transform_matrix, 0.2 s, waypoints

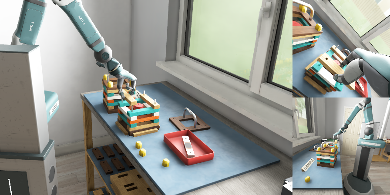R 263 -379 182, -3 -3 -100, 49 -87 1, 13, tips 15 26 124, 15 64 125, 6 44 63. Base. Camera -1036 -507 714, 92 3 -38, 4 -100 3
matrix: 0.869 0.493 -0.033 0.263 0.493 -0.870 -0.026 -0.379 -0.041 0.007 -0.999 0.182; gripper: 0.013; thumb: 0.015 0.026 0.124; index: 0.015 0.064 0.125; middle: 0.006 0.044 0.063
base: 0.000 0.000 0.000

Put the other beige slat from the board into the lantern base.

matrix: 0.872 0.487 -0.039 0.263 0.487 -0.873 -0.016 -0.379 -0.042 -0.005 -0.999 0.178; gripper: 0.000; thumb: 0.016 0.041 0.120; index: 0.017 0.050 0.121; middle: 0.006 0.045 0.063
